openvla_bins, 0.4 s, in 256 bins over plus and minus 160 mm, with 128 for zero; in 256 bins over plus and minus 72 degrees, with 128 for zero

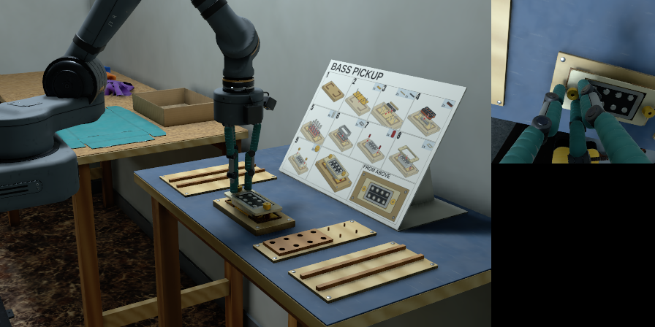R -14 42 1301, 0 95 31, 100 1 -5, 22. Base. Camera 493, -1 -95 -31

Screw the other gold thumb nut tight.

128 128 128 128 55 104 28 128 128 128
